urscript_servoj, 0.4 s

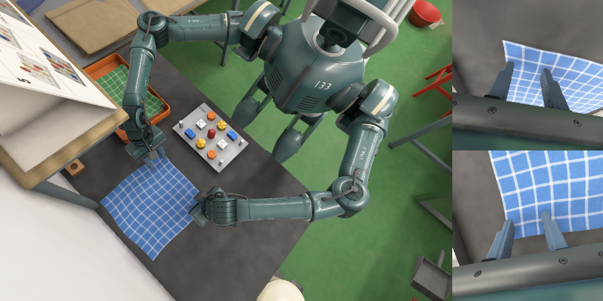R joints 88 47 -91 83 -76 74 -51, 539 -214 27, 5 34 -94, 99 -11 1, 40. L joints 96 11 -106 63 -63 65 -50, 559 -16 30, -2 -35 -94, 100 -9 2, 40. Torso joints 253. Base. Camera 668 26 800, -37 -10 -92, -60 78 16
servoj([1.5301, 0.8257, -1.5902, 1.4522, -1.3340, 1.2842, -0.8816]) # right
rq_move(162) # right
servoj([1.6747, 0.1949, -1.8472, 1.1018, -1.1018, 1.1387, -0.8738]) # left
rq_move(162) # left
set_torso([0.253])
set_base([0.000, 0.000, 0.0000])

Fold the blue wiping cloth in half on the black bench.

servoj([1.5078, 0.8170, -1.5919, 1.4312, -1.3310, 1.2748, -0.8986]) # right
servoj([1.6489, 0.1791, -1.8491, 1.0664, -1.1015, 1.1428, -0.8962]) # left
